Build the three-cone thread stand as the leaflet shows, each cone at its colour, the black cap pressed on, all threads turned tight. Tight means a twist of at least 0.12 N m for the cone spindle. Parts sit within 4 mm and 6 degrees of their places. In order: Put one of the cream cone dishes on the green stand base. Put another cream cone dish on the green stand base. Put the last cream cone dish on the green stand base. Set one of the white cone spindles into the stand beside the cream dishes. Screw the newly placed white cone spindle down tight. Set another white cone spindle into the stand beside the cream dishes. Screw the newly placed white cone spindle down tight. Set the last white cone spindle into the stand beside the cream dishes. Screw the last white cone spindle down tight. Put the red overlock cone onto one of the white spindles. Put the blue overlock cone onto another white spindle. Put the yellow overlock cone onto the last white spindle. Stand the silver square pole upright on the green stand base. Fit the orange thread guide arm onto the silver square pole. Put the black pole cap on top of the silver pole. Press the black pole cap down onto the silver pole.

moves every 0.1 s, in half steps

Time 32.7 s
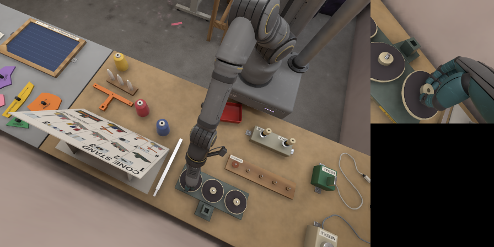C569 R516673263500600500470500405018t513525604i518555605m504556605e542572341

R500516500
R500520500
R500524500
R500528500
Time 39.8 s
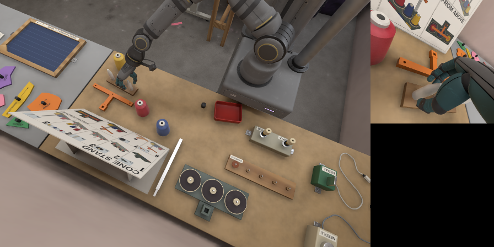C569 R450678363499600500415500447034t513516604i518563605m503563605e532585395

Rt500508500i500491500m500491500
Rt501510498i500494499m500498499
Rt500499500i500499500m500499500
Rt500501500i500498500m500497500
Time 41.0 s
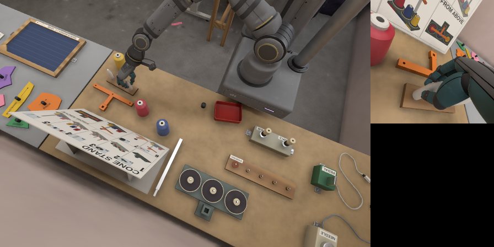C569 R450677363500600500415500447009t513530603i520551604m503552604e532584395

R502468498t502516494i497488496m500494498
R506456497500498500500t503512496i497490497m500494498
R528450487500490500500t503510497i499491497m500495498
R557454472500476500500t502508497i499493497m501497498
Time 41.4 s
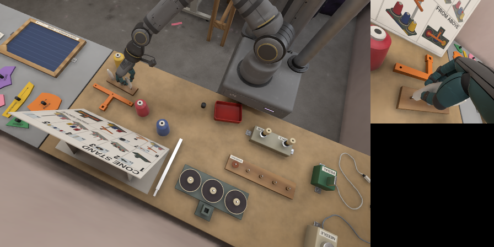C569 R451671363499600500416500446010t513528603i518551605m503552604e535580394

R585466459500464500500t501507498i499494498m501498499
R604480451500456500500t501507498
R612490446500452498500t501512496i500491497m500497499
R615496444500450498500t502516494i500489495m500496498
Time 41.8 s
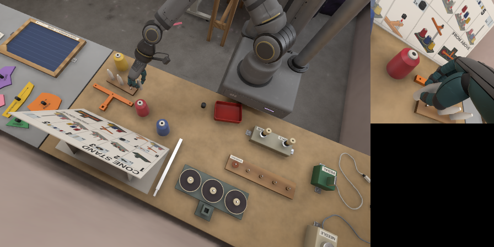C569 R466666356499600500429499429011t513528603i518551605m504552604e543575399

R613496442500450498500
R611496439500450500500t502517494i499488496m500494498
R609498437498450500500t502518493i498487496m500493498
R605498435498450498500t503520492i498486495
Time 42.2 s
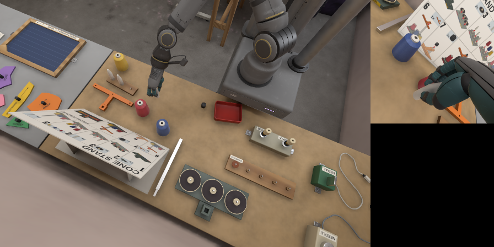C569 R484666346499600500451500413010t513528603i518551605m503551604e549573403

R601498434500450498500t502519493
R600496432500450498500t502517494i500488495m501494498
R596496430500450500500t502514495i500490496m501496498
R592496427500450500500t501511497i500492498m501497499
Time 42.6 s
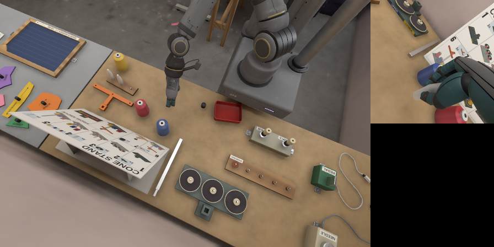C569 R500665335500600500477500403010t513528604i518550605m503551605e551572403

R591498423500450498500t501509498i500494498
R587498421500450498500t501507498i500494498m500497499
R583498418500450498500t500506498i500495498m500498499
R581496416498450500500t500504499i499497499
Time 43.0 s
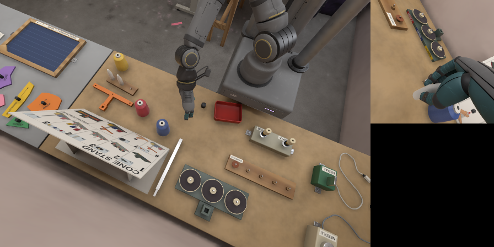C569 R515665323500600500505500400011t513527604i518551605m503551605e547572400

R578496414498452500500m500499499
R574496413500452500500t501507498i499496498m500498499
R572498411500452500500t501508498i500495499
R568498407500450500500t501509497i500495498
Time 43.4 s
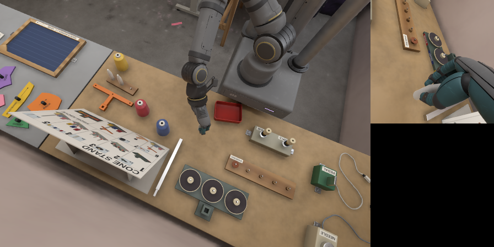C569 R527664309500600500532500405012t513527604i518551605m503551604e540573392

R566498404500450498500t501511497i499493498m501497499
R563496402500450498500t501510497
R559496400500452500500i499493498
R557496397498452500500
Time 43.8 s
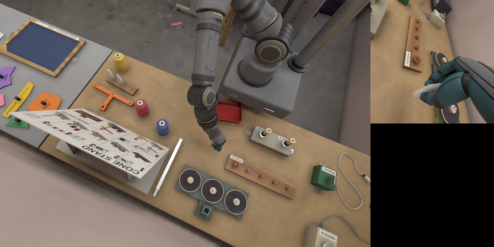C569 R537664293500600500557500418011t513528604i517551605m504552605e532577379

R553498395498452500500
R550498393498452500500t501509497i500494498m500497499
R548498390500450500500t501508498
R546496388500450500500
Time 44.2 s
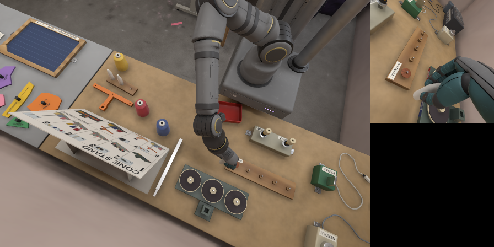C569 R545664276500600500577500436011t513528604i518551605m504552605e526583361

R544496386500450500500
R540496384500452500500t501507498i499495498
R538498383498452500500
R538498385498454500500t501506498i499496499m500498500
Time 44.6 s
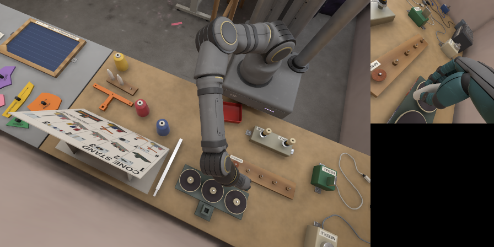C569 R552663257501600500592500460011t513527604i518551605m503551605e527593340

R533506401498460502500
R526520428500470502500t501507498i500495499
R515526457500482502500t500507498m500498499
R506520479
